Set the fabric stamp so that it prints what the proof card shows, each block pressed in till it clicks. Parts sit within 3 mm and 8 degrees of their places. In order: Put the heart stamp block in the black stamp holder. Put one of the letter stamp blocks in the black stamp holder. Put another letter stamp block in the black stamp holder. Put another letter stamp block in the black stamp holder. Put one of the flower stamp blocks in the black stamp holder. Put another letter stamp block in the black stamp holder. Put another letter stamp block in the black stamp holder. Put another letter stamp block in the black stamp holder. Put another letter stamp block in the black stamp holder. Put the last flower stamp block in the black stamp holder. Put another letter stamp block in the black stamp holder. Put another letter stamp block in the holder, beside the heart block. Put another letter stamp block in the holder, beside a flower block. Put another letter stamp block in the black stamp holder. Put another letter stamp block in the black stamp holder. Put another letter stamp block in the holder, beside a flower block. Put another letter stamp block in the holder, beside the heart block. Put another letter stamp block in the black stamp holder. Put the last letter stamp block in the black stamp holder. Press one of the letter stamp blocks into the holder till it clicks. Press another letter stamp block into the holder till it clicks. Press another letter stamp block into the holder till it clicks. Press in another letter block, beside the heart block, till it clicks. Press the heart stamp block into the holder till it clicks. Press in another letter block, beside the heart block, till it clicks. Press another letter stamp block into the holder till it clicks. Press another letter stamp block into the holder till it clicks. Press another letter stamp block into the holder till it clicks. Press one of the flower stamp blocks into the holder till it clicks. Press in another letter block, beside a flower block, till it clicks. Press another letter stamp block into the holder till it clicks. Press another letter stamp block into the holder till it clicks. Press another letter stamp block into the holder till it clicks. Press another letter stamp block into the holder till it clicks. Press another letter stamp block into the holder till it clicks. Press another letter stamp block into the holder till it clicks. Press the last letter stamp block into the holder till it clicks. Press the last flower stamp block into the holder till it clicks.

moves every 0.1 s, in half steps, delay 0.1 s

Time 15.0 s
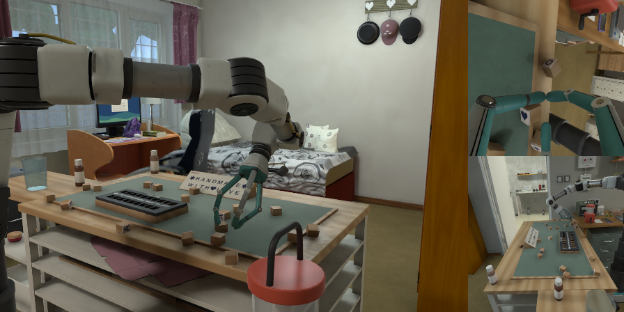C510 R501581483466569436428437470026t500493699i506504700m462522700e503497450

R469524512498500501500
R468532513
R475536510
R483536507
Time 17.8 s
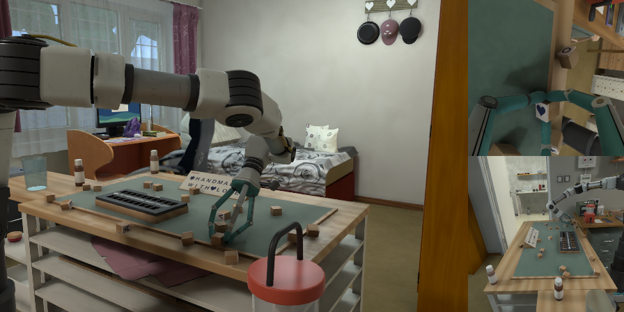C510 R496591486466568435429436471020t500493701i506503700m469518702e501503454

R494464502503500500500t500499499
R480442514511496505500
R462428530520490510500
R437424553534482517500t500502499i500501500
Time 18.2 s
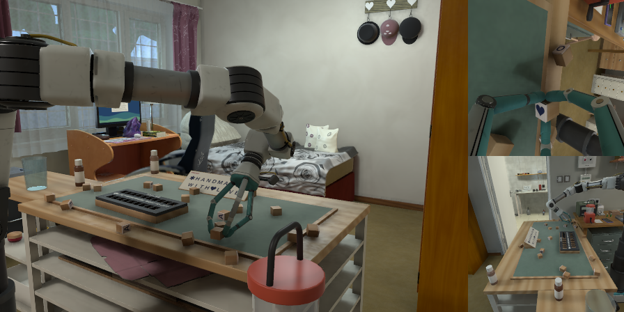C510 R495586487466569437430436469020t500492700i506503699m469517702e502501453

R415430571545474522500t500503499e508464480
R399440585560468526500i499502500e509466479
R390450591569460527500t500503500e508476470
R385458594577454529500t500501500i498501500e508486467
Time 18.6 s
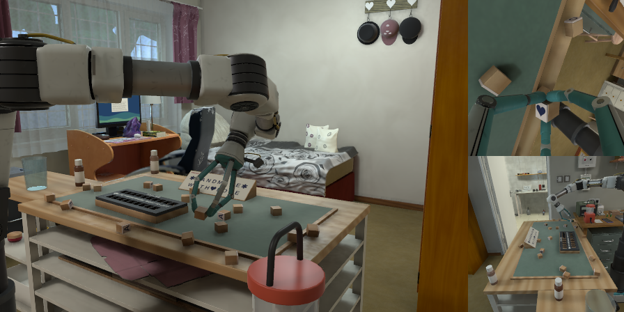C510 R483577499465579450443440444020t500494699i506504700m469517702e503495449

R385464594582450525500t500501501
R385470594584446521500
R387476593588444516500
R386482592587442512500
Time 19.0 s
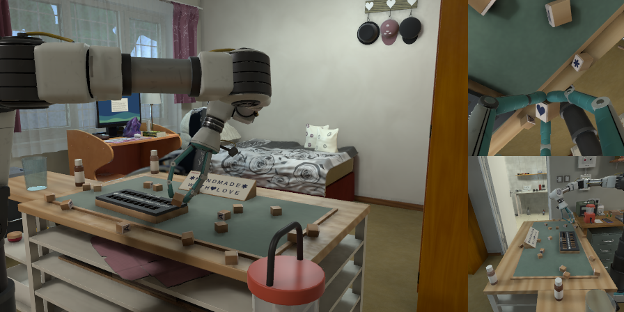C510 R465573515464590477470465411020t500494701i506504700m469517702e505493445

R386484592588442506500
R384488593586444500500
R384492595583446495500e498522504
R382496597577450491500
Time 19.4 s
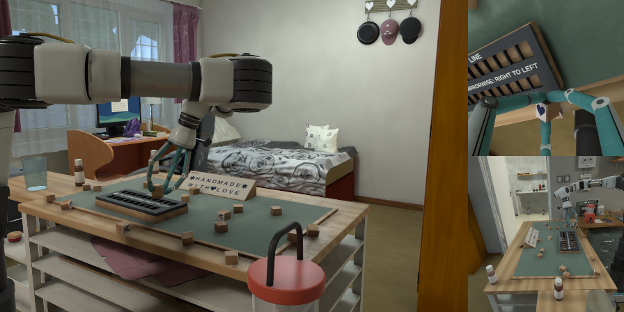C510 R448571532463593508501510400020t500494701i506504700m469517702e505496443

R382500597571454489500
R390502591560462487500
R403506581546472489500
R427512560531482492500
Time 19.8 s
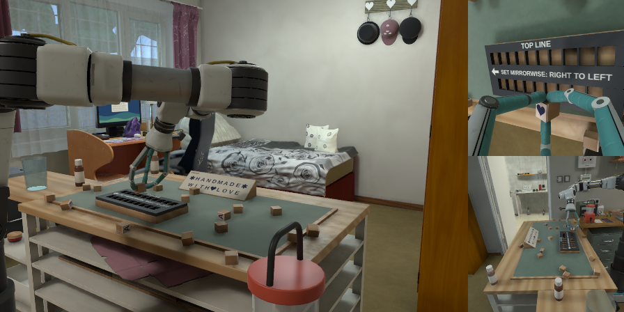C510 R431571548463587533526543414020t500494701i506504700m469517702e503499448

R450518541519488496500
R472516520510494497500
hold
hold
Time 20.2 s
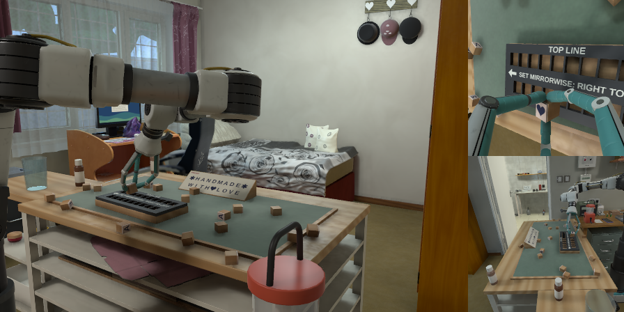C510 R423574555463584539533552421020t500494701i506504700m469517702e501502455

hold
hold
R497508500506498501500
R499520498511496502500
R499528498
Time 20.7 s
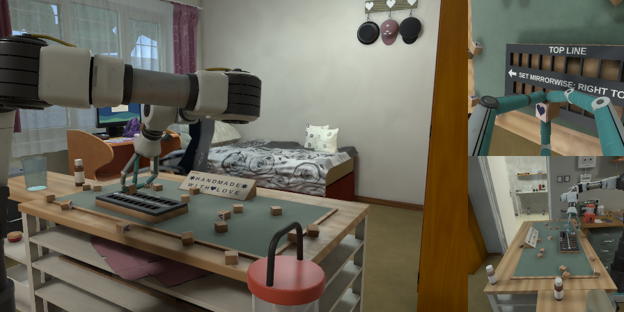C510 R423574555463584540533552421020t500494701i506504700m469517702e501503455

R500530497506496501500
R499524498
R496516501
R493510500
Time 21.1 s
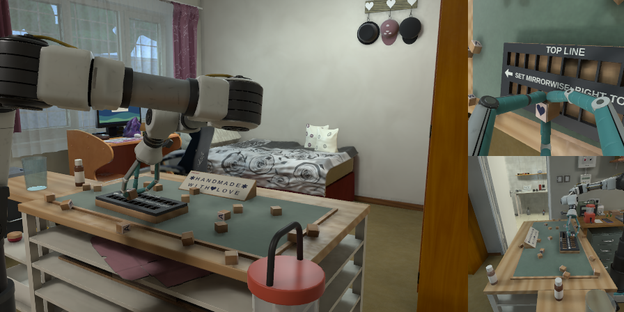C510 R423579555461582543534556424020t500494701i506504700m469517702e501506452

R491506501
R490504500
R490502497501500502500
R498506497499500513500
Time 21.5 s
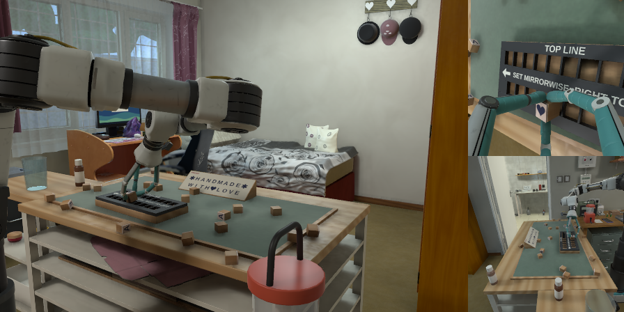C510 R422580555461582543534556424020t500494701i506504700m469517702e501507453

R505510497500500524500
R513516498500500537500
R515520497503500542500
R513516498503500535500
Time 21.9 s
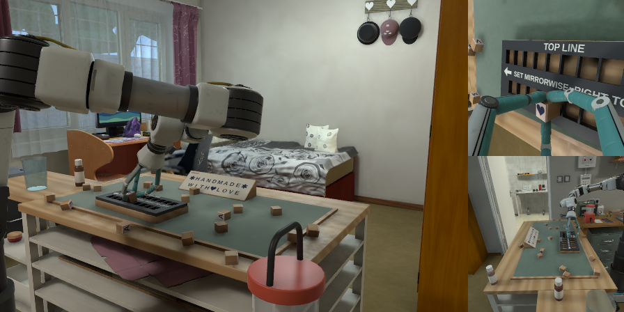C510 R422581555453578542529559424020t500493701i506504700m470517702e501512449

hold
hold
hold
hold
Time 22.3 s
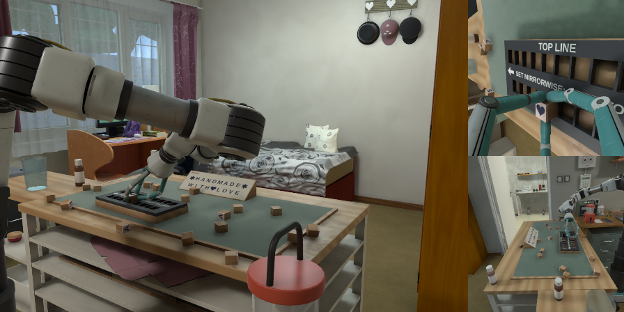C510 R424583555442569543520563425020t500493701i506504700m469517702e501519444

hold
Rt500498499i499499499m495503500
Ri499498499
Ri499497499m494503501
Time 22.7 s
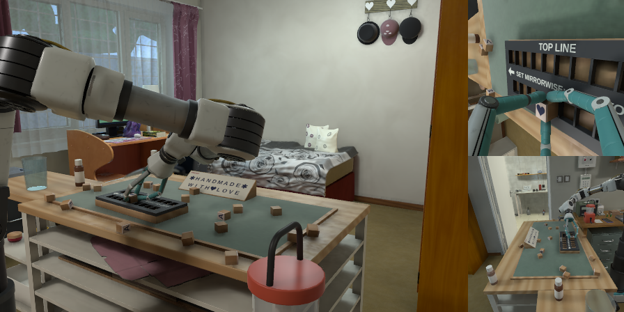C510 R424583555442569543519563425020t500493700i506504700m468518702e501520443

Rt500501500i499498500m496502500
Ri499500500m498501499
Rt500502500i500501500m498501499
Rm498502499
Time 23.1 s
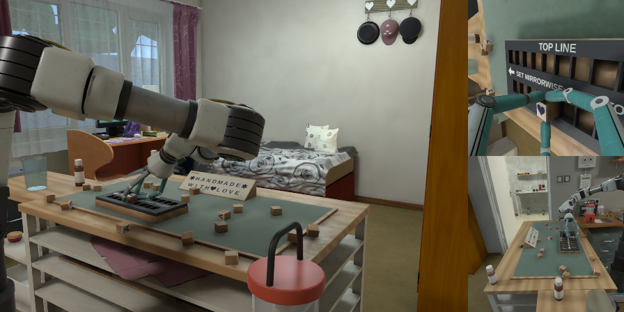C510 R424583555442569543519563425025t500492700i505502699m463521702e501520443

hold
Rm498501499
Rm498501499
Rm499501499
Rm500500499
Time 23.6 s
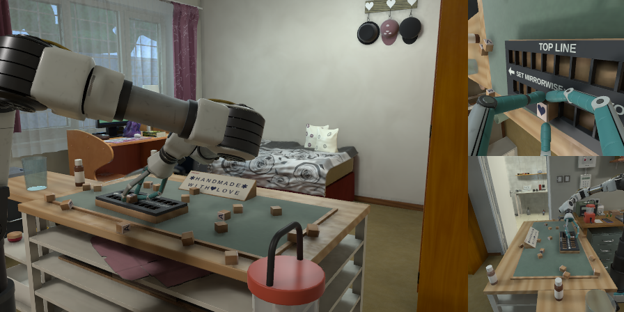C510 R424583555442569543519563425027t500493700i506503699m459523701e501520443

Rm501499499
Rm501499499
R497496500
R498484501m501500500e504488499
R503468500
R518456494494502495500
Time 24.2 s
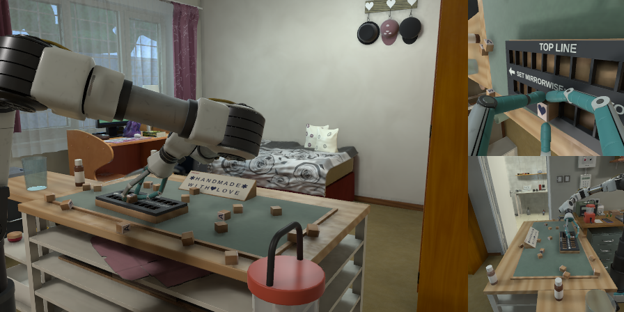C510 R424582555442569543519563425026t500493700i506503699m461522700e501519443

R539452482486504490500
R566460465472506485500
R585470454460508479500
R596478449453510475500
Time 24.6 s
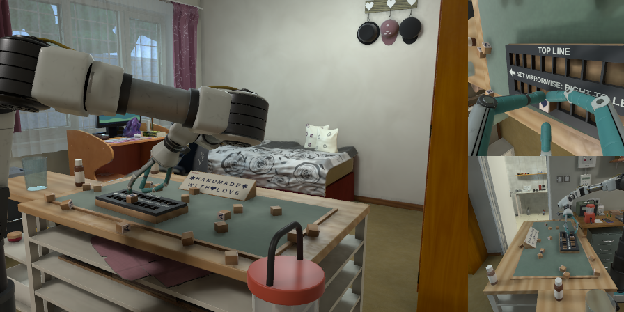C510 R431576552446575538521556420026t500493700i506503699m461522700e503513443

R597484450447512471500
R593486451447512467500
R588490454446514465500
R583492458446514462500e488436558
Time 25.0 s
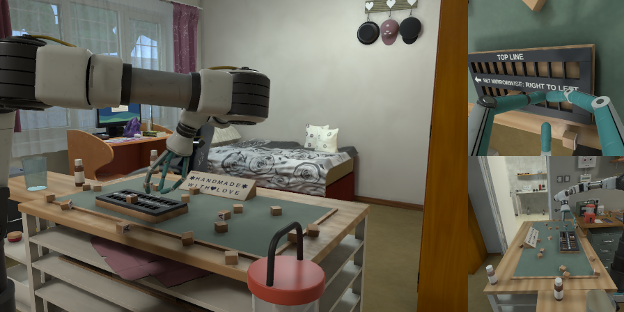C510 R447575543461590519522529407026t500493700i506503699m462522700e504502445

R581496459446516462500e484440563
R578496461446516460500
R577500460448516458500
R577500460450516457500
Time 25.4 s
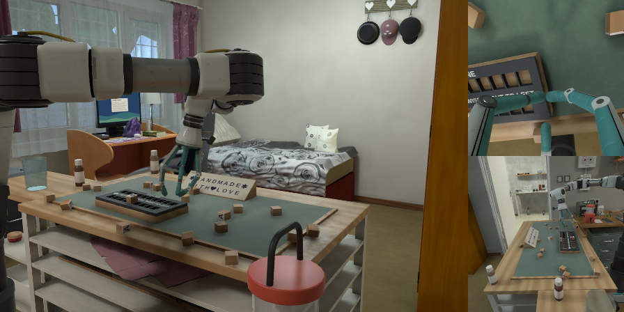C510 R462576535480598494516498401026t500493700i506503699m462522700e502493454

R579502459451516456500
R583506458453516455500
R585510457455514454500
R591514452456514455500
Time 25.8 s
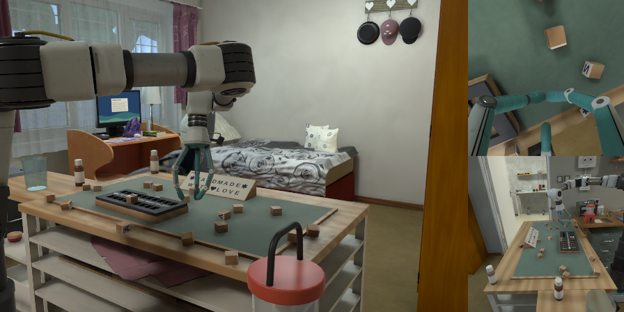C510 R476576527501595470504470405026t500493700i506503699m462522700e498488464

R594516450459512456500
R592520449464512460500
R582524453470508465500
R566524462479506474500
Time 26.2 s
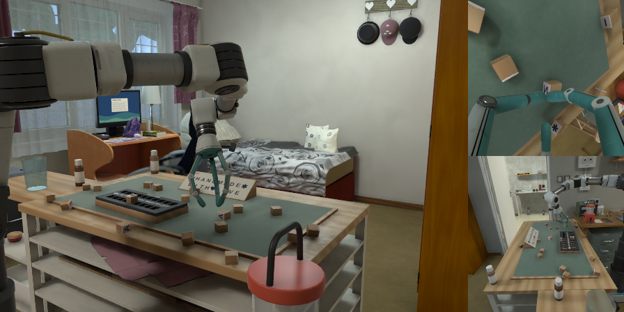C510 R492579519518585450489451414026t500493700i506503699m462522700e493487472

R549520472486504480500
R527512483
hold
R502500496499500498500
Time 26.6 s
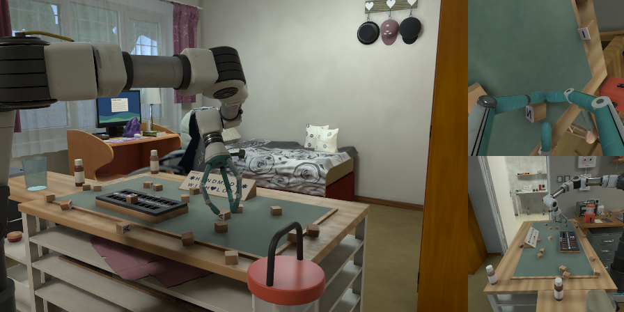C510 R500582514525578443481446418026t500493700i506503699m462522700e492489474

hold
hold
hold
R485506493
R477512489500502500500
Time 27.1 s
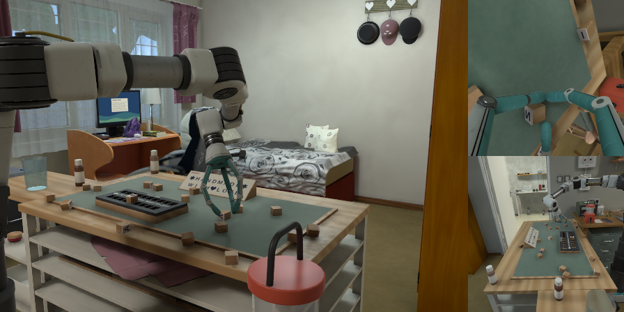C510 R501582514526578443481446418026t500493700i506503699m462522700e492490474

R470524485
R470530485500504500500
R476534487
R483534490
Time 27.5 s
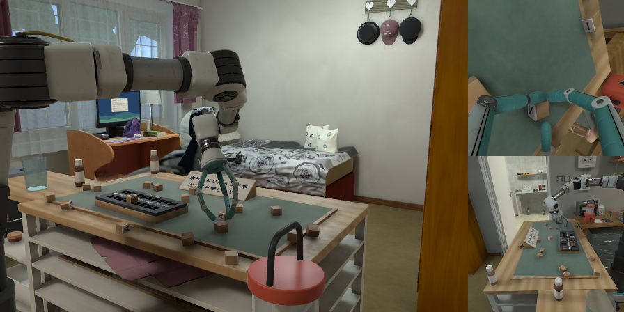C510 R497586512525578442480446418026t500493700i506503699m462522700e492491474

R488532494
R492528496
R494518499
hold
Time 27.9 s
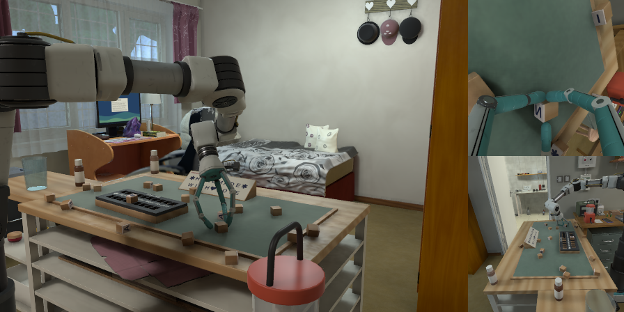C510 R496591511524578442480446419026t500493700i506503699m462522700e492494474

hold
hold
hold
Rt500501499
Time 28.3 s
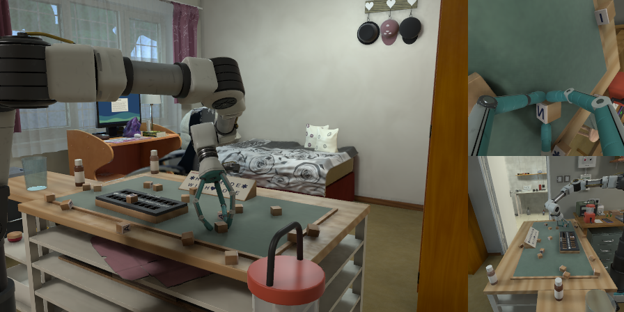C510 R496592511524578442480446419026t500493700i506503699m462522700e492495474

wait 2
Rm503498500
Rm502499501
Rm502499501
Rm502499501
Rm502499501
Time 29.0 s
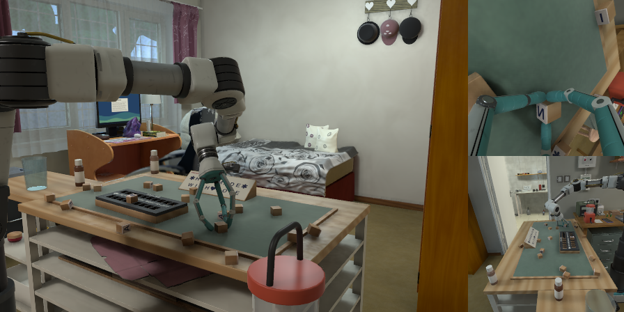C510 R496592511524578442480446419024t500494699i506503699m464521701e492495474

Rm502499501
Rm502498501
Rm503498500
Rm504498500
Rm504498500
hold
Rm504498500
